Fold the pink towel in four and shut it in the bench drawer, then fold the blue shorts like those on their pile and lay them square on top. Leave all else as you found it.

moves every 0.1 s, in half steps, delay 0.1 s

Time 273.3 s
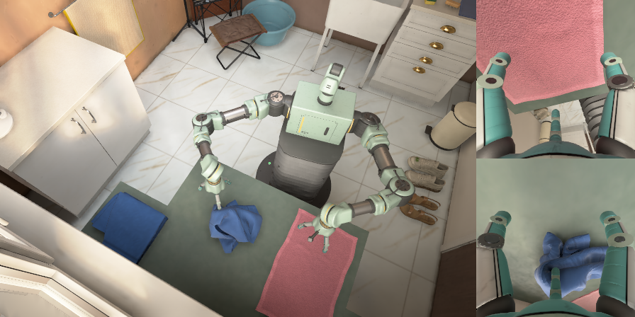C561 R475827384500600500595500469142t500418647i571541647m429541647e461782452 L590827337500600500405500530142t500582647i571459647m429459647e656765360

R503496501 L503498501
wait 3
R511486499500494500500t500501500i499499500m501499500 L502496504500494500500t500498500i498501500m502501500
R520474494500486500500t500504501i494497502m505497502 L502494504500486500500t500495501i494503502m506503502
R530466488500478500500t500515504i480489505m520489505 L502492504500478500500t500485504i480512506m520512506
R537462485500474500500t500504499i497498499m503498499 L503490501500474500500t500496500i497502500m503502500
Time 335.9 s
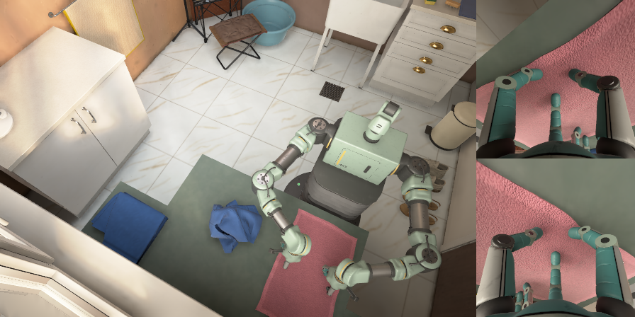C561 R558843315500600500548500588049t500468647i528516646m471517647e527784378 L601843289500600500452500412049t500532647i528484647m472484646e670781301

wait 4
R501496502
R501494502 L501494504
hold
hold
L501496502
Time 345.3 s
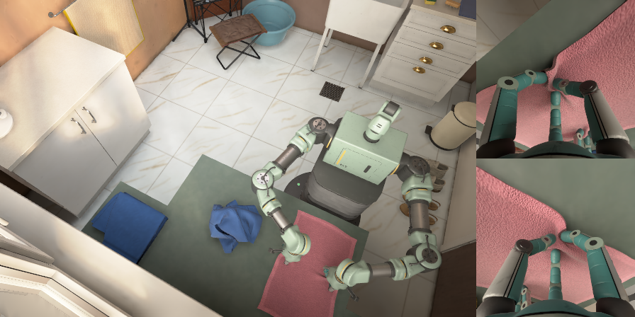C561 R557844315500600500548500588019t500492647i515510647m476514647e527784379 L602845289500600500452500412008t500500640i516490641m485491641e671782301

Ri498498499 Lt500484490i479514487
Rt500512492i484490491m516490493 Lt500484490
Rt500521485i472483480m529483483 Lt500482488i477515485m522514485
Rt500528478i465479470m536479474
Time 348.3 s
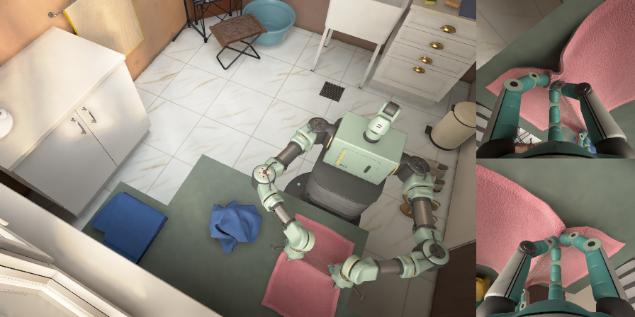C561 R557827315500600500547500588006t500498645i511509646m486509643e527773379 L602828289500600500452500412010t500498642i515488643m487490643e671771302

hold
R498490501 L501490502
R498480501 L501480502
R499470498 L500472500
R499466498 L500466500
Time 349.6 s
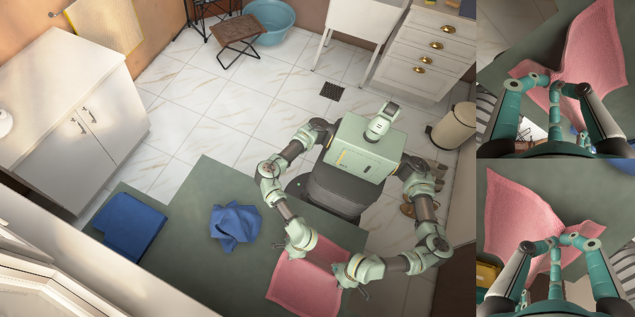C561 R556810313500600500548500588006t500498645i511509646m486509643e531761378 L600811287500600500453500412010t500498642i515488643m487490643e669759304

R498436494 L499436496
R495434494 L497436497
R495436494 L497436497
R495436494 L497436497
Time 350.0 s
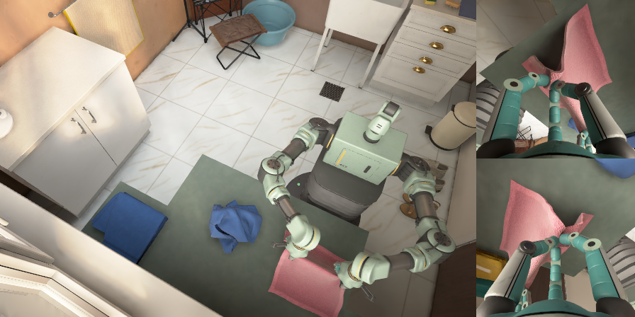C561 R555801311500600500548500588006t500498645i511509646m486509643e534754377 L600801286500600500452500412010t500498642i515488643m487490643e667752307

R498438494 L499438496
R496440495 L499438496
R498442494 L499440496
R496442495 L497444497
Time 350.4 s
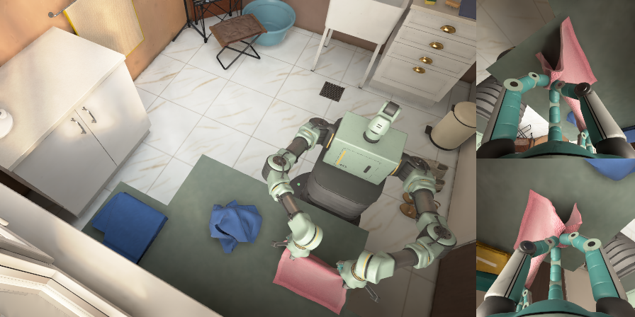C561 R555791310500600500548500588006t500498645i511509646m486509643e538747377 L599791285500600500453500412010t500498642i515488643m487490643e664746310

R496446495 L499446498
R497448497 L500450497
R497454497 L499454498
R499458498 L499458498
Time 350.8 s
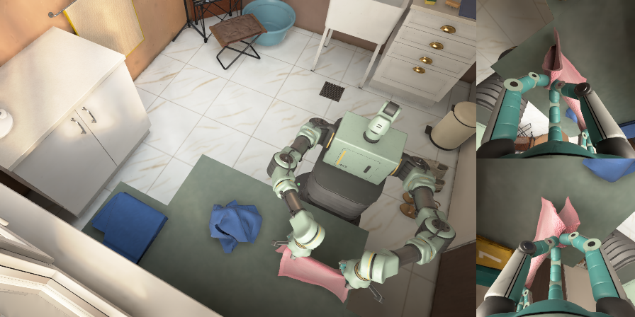C561 R554784309500600500548500588005t500498645i511509646m486509643e542743376 L599784284500600500452500412010t500498642i515488643m487490643e662742312

R499464498 L500464500
R500468500 L500470500
L501478502
R501488502
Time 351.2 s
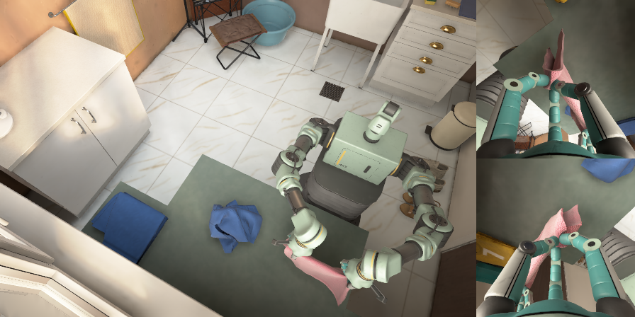C561 R554778308500600500547500588005t500498645i511509646m486509643e547739375 L598778284500600500452500412010t500498642i515488643m487490643e659738316

hold
hold
hold
R501498504
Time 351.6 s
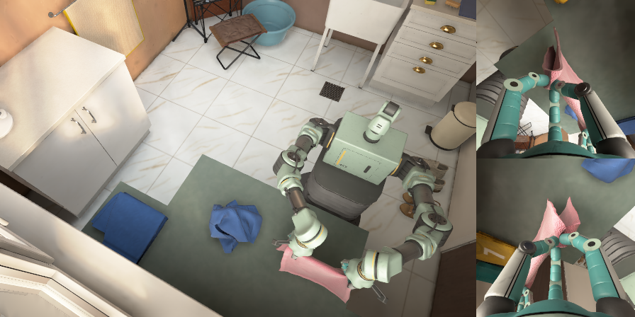C561 R554778308500600500548500588005t500498645i511509646m486509643e547739375 L598778283500600500452500412010t500498642i515488643m487490643e658738316

L503498503
hold
hold
hold
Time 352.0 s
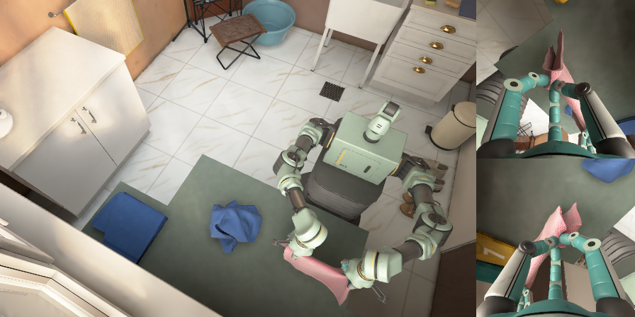C561 R554778308500600500548500588005t500498645i511509646m486509643e547739375 L598778283500600500452500412010t500498642i515488643m487490643e658738316

hold
hold
hold
hold
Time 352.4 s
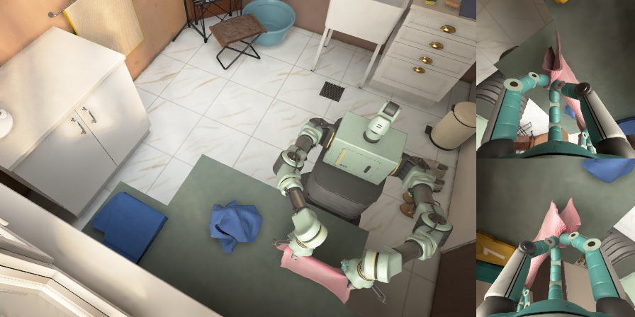C561 R554778308500600500548500588005t500498645i511509646m486509643e547739375 L598778283500600500452500412010t500498642i515488643m487490643e658738316

hold
hold
hold
hold
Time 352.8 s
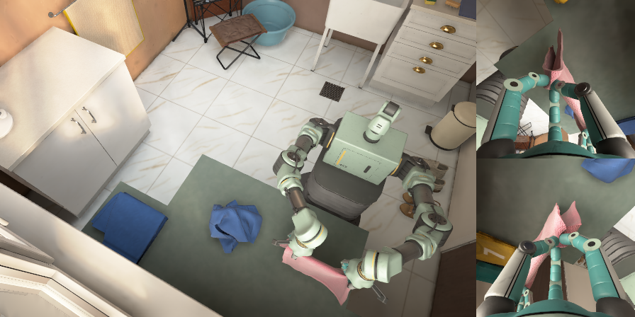C561 R554778308500600500548500588005t500498645i511509646m486509643e547739375 L598778283500600500452500412010t500498642i515488643m487490643e658738316

hold
hold
hold
hold
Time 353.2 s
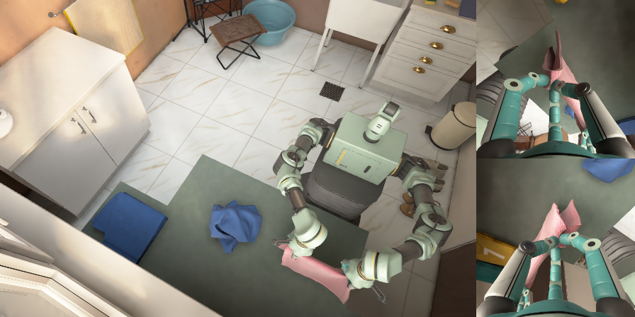C561 R554778308500600500548500588005t500498645i511509646m486509643e547739375 L598778283500600500452500412010t500498642i515488643m487490643e658738316

hold
hold
hold
hold
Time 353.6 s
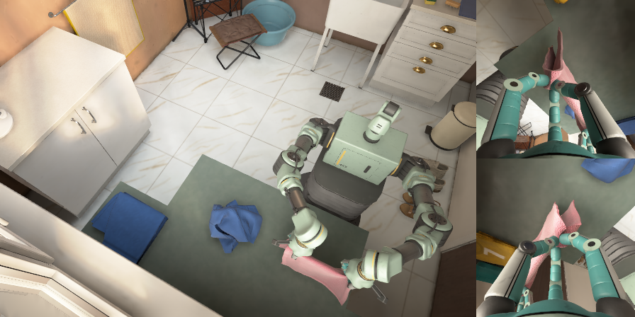C561 R554778308500600500548500588005t500498645i511509646m486509643e547739375 L598778283500600500452500412010t500498642i515488643m487490643e658738316

hold
hold
hold
hold
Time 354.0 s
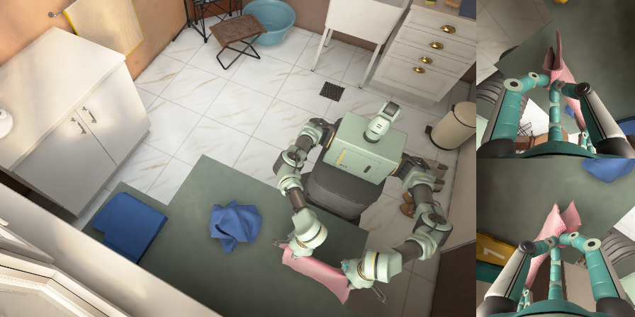C561 R554778308500600500548500588005t500498645i511509646m486509643e547739375 L598778283500600500452500412010t500498642i515488643m487490643e658738316

hold
hold
hold
hold
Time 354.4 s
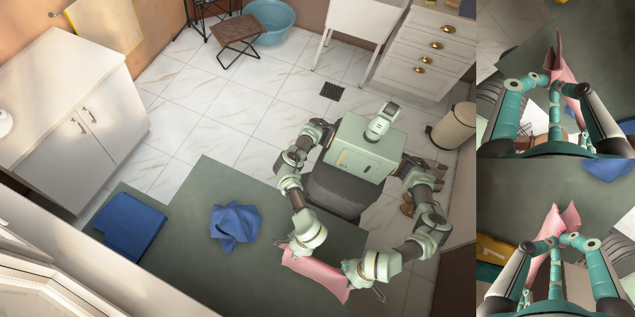C561 R554778308500600500548500588005t500498645i511509646m486509643e547739375 L598778283500600500452500412010t500498642i515488643m487490643e658738316

hold
hold
hold
hold
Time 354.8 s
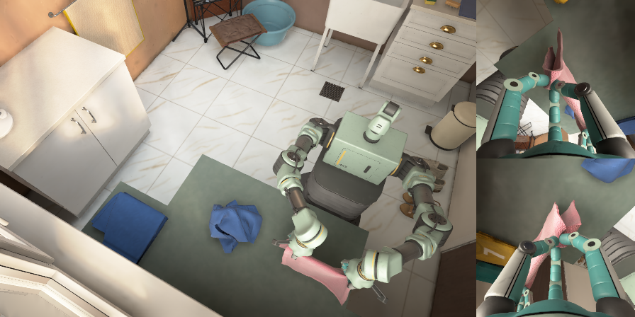C561 R554778308500600500548500588005t500498645i511509646m486509643e547739375 L598778283500600500452500412010t500498642i515488643m487490643e658738316

hold
hold
hold
hold
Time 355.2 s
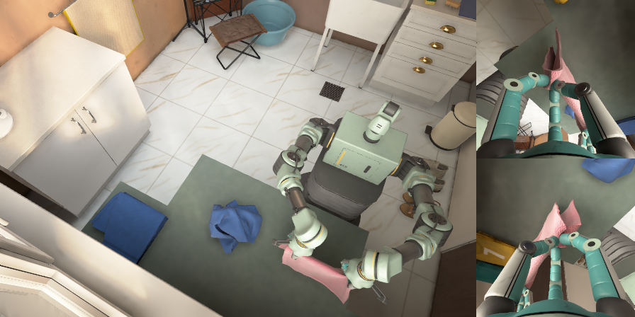C561 R554778308500600500548500588005t500498645i511509646m486509643e547739375 L598778283500600500452500412010t500498642i515488643m487490643e658738316

hold
hold
hold
hold
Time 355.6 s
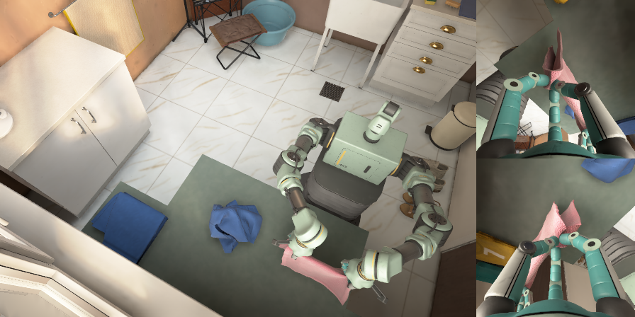C561 R554778308500600500548500588005t500498645i511509646m486509643e547739375 L598778283500600500452500412010t500498642i515488643m487490643e658738316

hold
hold
hold
hold
hold
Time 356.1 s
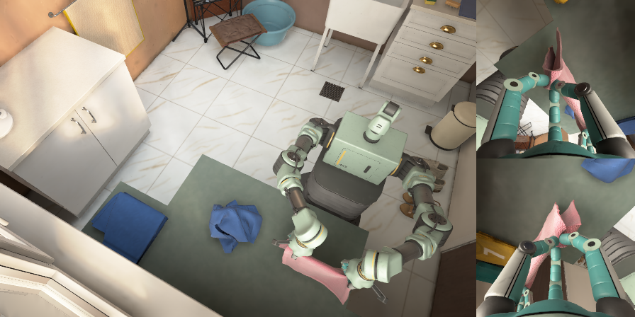C561 R554778308500600500548500588005t500498645i511509646m486509643e547739375 L598778283500600500452500412010t500498642i515488643m487490643e658738316

hold
hold
hold
hold
hold
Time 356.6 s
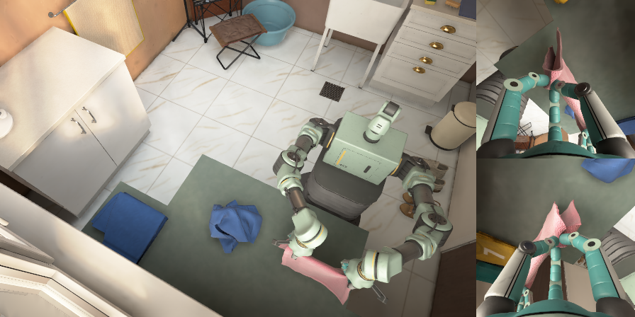C561 R554778308500600500548500588005t500498645i511509646m486509643e547739375 L598778283500600500452500412010t500498642i515488643m487490643e658738316

R505504509 L506506508
R506512513 L507512512
R508520519 L511520517
R510522522e469526507 L512522521
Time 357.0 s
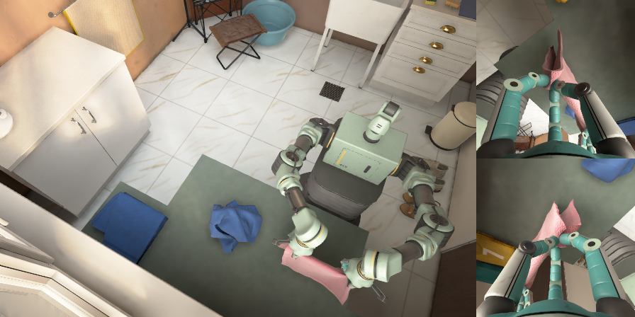C561 R554779309500600500548500588005t500498645i511509646m486509643e546739376 L599779284500600500452500412010t500498642i515488643m487490643e660738315

R513524526 L515524524
R514526527 L514524527
R514526530 L515526529e525528480
R515528531 L517526530
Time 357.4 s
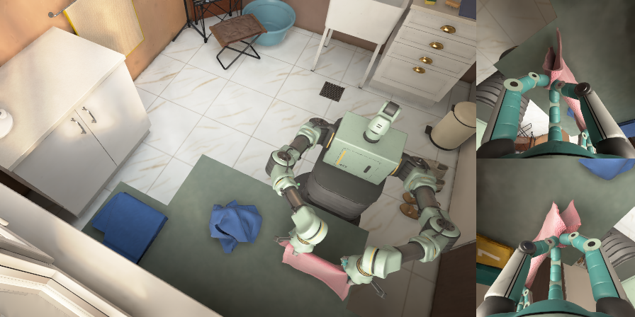C561 R556783312500600500548500588005t500498645i511509646m486509643e541743378 L601783288500600500452500412010t500498642i515488643m487490643e664740313

R516528533 L519528533
R519526536 L521526535
R520526538 L521526539
R521526542 L523526541
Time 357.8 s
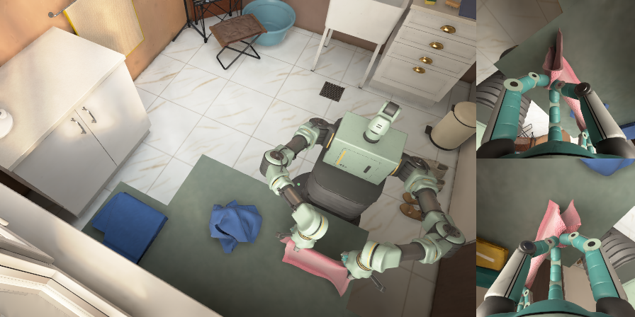C561 R559788318500600500548500588005t500498645i511509646m486509643e534747381 L604789293500600500452500412010t500498642i515488643m487490643e671745309

R522526544 L522526544
R522526546 L525526544
R524528545 L525528547
R524528545 L527528545
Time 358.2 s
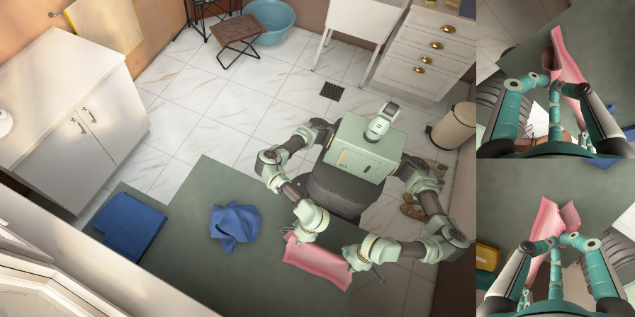C561 R562792323500600500548500588005t500498645i511509646m486509643e530750383 L607793299500600500452500412010t500498642i515488643m487490643e675748307

R524532545 L524532545
R524532545 L525534544
R524536545 L524536545
R524538545 L525538544
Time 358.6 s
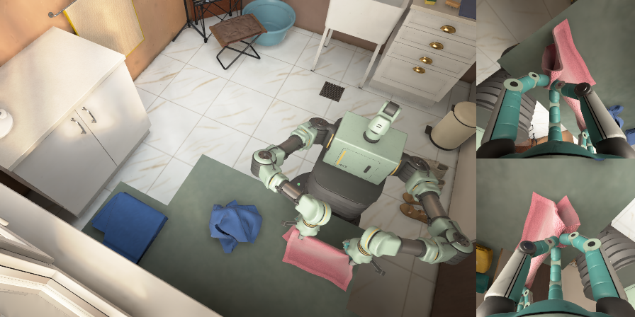C561 R566799331500600500548500588005t500498645i511509646m486509643e525755386 L611799307500600500453500412010t500498642i515488643m487490643e680753304

R522538544 L522538544
R522540544 L524538542
R521540542 L523540541
R521542542 L523540541
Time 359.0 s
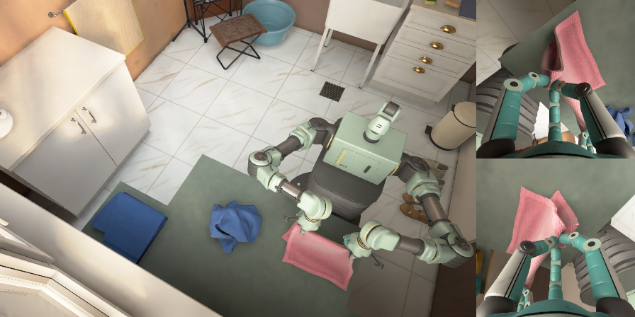C561 R570805338500600500548500588005t500498645i511509646m486509643e522761387 L615805313500600500452500412010t500498642i515488643m487490643e683758303

R521542542 L523542541
R521542542 L523542541
R521542539 L521542539
R520542538 L521542539
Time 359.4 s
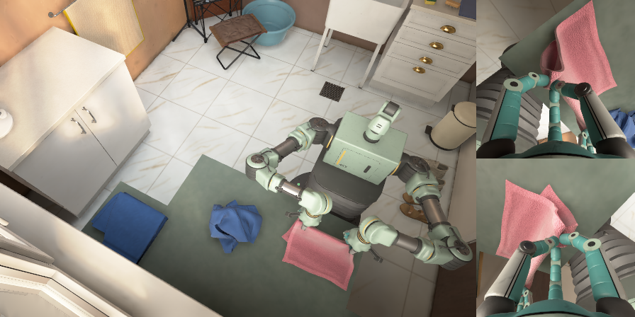C561 R573813344500600500548500588005t500498645i511509646m486509643e520767388 L618813320500600500452500412010t500498642i515488643m487490643e685763301

R520542538 L520542538
R519542536 L519542536
R519542536 L519542536
R518542535 L519542533
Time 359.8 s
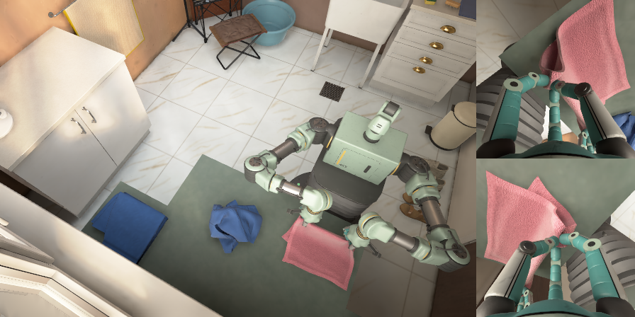C561 R576819349500600500548500588005t500498645i511509646m486509643e520771388 L621819324500600500452500412010t500498642i515488643m487490643e686767301

R518542535 L519542533
R516540533 L518540532
R515538531 L517538530
R514536530 L517538530
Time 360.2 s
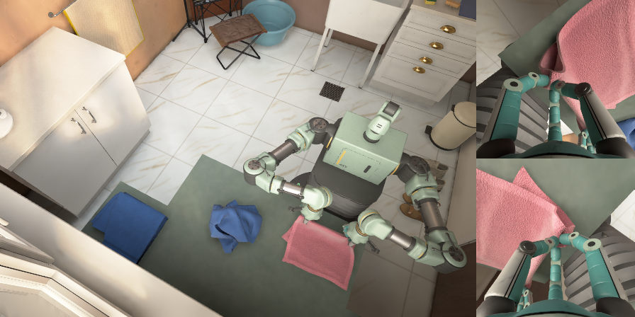C561 R579826354500600500548500588005t500498645i511509646m486509643e519777388 L623826330500600500452500412010t500498642i515488643m487490643e686773300

R514536527 L514536527
R514536527 L514536527
R513534526e498540501 L513534526
R512532524e503536500 L513532523
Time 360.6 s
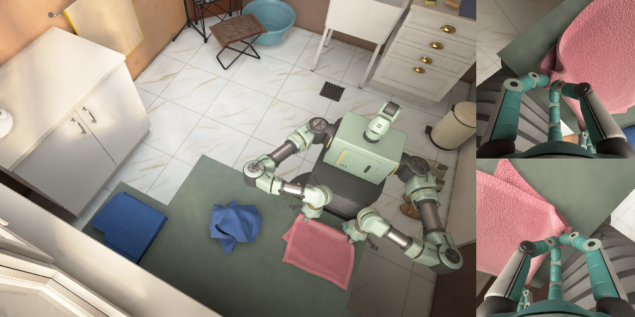C561 R581833358500600500548500588005t500498645i511509646m486509643e519783388 L626833334500600500453500412010t500498642i515488643m487490643e686779300

R510530522 L513530523e500532500
R511526520 L511526520
R511526520 L511526520
R508522517 L508522517
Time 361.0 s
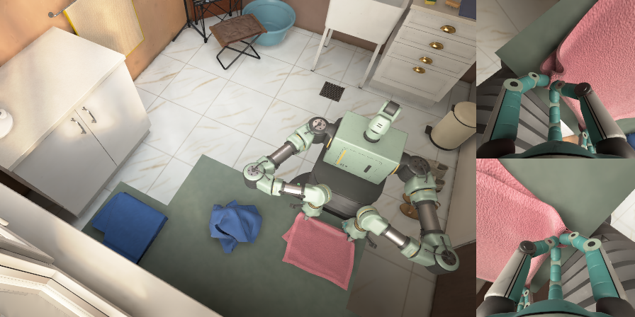C561 R583837361500600500548500588005t500498645i511509646m486509643e519787388 L627837337500600500452500412010t500498642i515488643m487490643e686782300

R506514513 L507514512
hold
L503500503501500502500
hold
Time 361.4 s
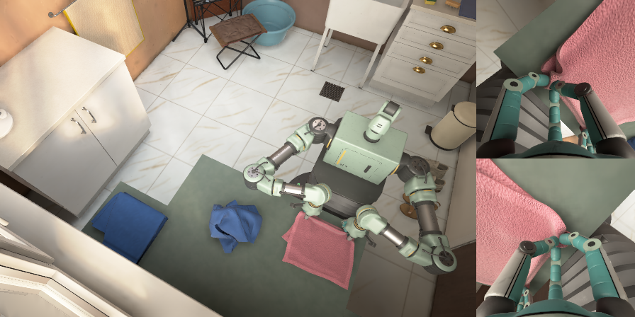C561 R583840363500600500548500588005t500498645i511509646m486509643e519790388 L628840339500600500452500412010t500498642i515488643m487490643e686785300

hold
L501498502
R500492500 L501492502
R500482500 L500482500
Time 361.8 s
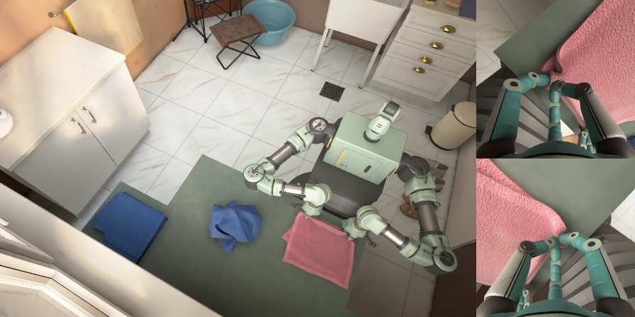C561 R583840363500600500548500588005t500498645i511509646m486509643e519790388 L628840339500600500452500412010t500498642i515488643m487490643e686785300

R499470498 L499470498
R499462498 L499462498
R499456498 L499456498
R499450498 L499450498
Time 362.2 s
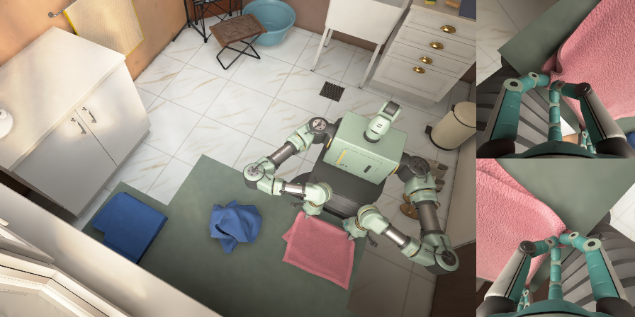C561 R583835362500600500548500588005t500498645i511509646m486509643e519786388 L628835338500600500452500412010t500498642i515488643m487490643e686782300

R499446498 L500446500
R499442498 L500442500
R500440500 L500440500
R500438500 L500438500
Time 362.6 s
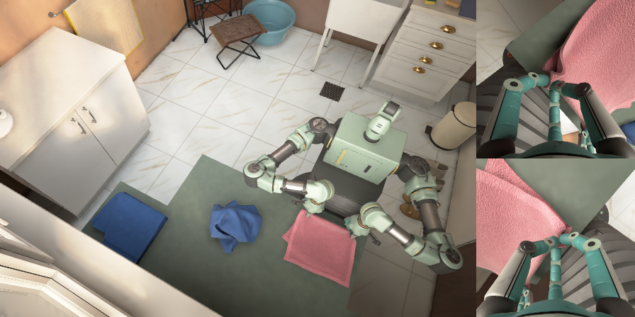C561 R583827362500600500548500588005t500498645i511509646m486509643e519782388 L628828338500600500452500412010t500498642i515488643m487490643e686777300

R501434502 L500436500
R500432503 L503432500
R501430504 L503430503
R502430506 L504428505
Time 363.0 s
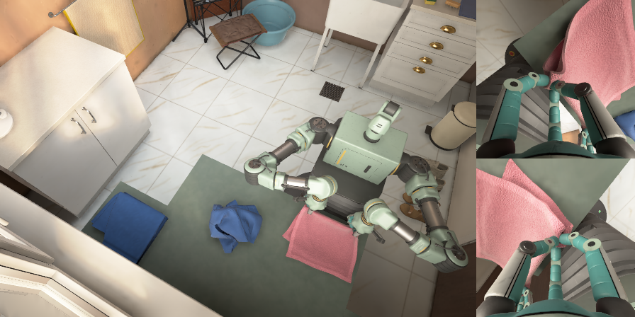C561 R583817362500600500548500588005t500498645i511509646m486509643e520774387 L628818337500600500452500412010t500498642i515488643m487490643e686771300

R503428507 L503428507
R503428507 L503428507
R503428507 L505430509499500498500
R505430509 L505430509
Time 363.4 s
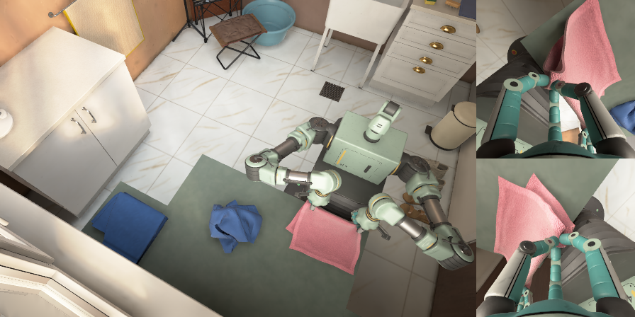C561 R583805363500600500548500588005t500498645i511509646m486509643e521764388 L628805338500600500452500412010t500498642i515488643m487490643e686761302

R506432511 L506432511
R506432511 L506432511
R506434513 L506434511
R506438513 L507438512
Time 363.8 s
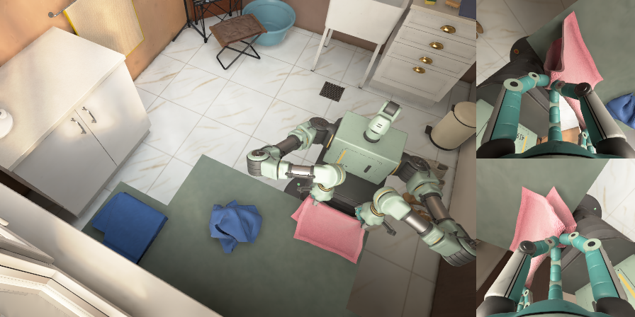C561 R584794364500600500548500588005t500498645i511509646m486509643e523756389 L629794340500600500452500412010t500498642i515488643m487490643e686753304

R507442515 L509440514
R507444515 L510444515
R508448517 L510448515
R508452517 L510452515
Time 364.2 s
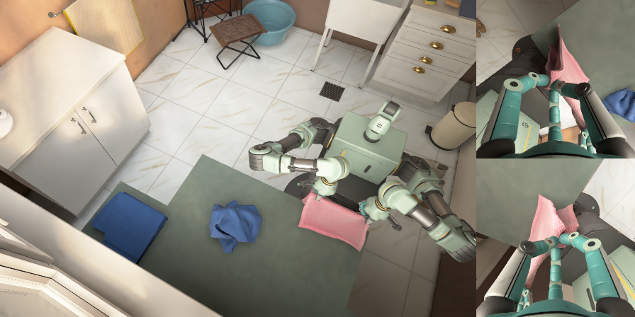C561 R585786366500600500548500588005t500498645i511509646m486509643e524751390 L630786341500600500452500412010t500498642i515488643m487490643e686748306

R508456517 L508456517
R507460515 L507460515
R506468513 L507470512
L505480509
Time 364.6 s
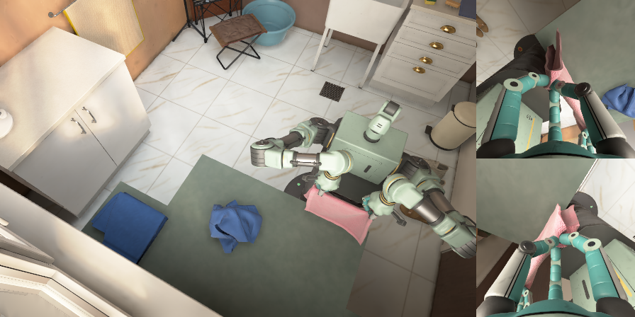C561 R586779368500600500548500588005t500498645i511509646m486509643e526745392 L631779344500600500452500412010t500498642i515488643m487490643e687742308

hold
hold
R501498502 L501498502
hold
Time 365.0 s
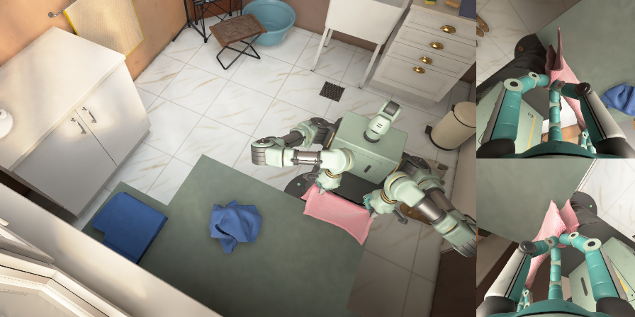C561 R586778368500600500548500588005t500498645i511509646m486509643e526744392 L631778344500600500452500412010t500498642i515488643m487490643e687741309

hold
hold
hold
hold
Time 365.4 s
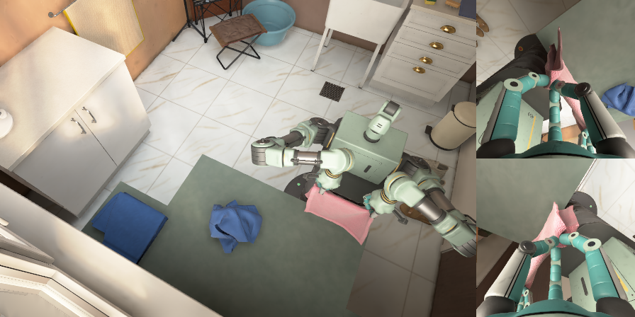C561 R586778368500600500548500588005t500498645i511509646m486509643e526744392 L631778344500600500452500412010t500498642i515488643m487490643e687741309

hold
hold
hold
hold
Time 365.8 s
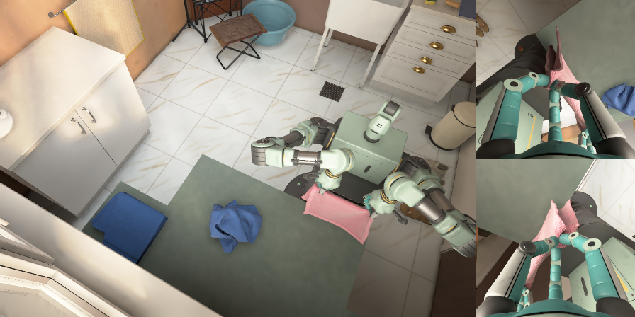C561 R586778368500600500548500588005t500498645i511509646m486509643e526744392 L631778344500600500452500412010t500498642i515488643m487490643e687741309

hold
hold
hold
hold
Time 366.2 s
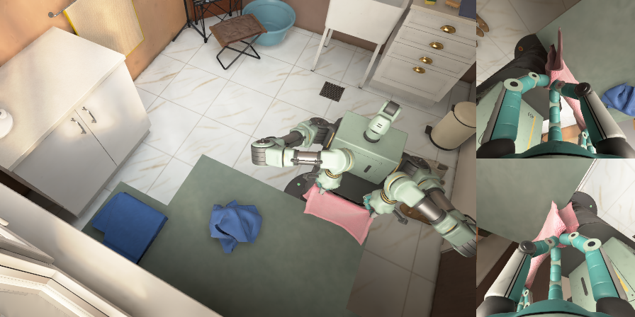C561 R586778368500600500548500588005t500498645i511509646m486509643e526744392 L631778344500600500452500412010t500498642i515488643m487490643e687741309

hold
hold
hold
hold
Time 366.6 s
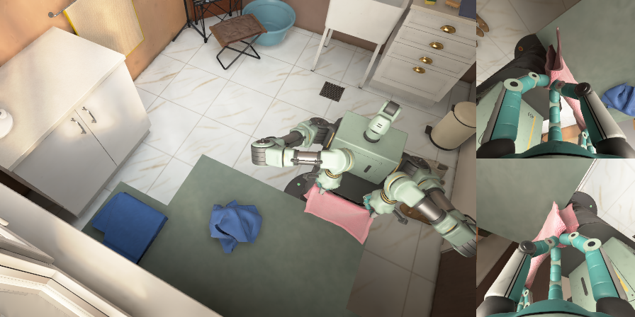C561 R586778368500600500548500588005t500498645i511509646m486509643e526744392 L631778344500600500452500412010t500498642i515488643m487490643e687741309

hold
hold
hold
hold
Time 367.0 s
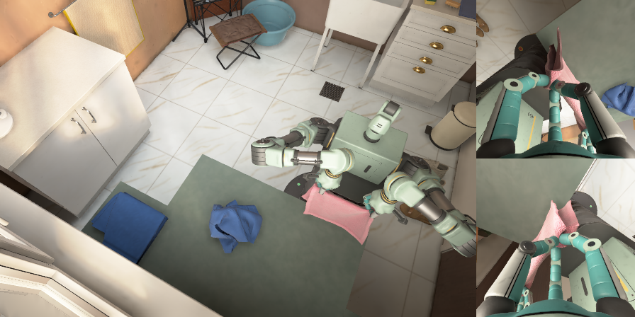C561 R586778368500600500548500588005t500498645i511509646m486509643e526744392 L631778344500600500452500412010t500498642i515488643m487490643e687741309

hold
hold
hold
hold
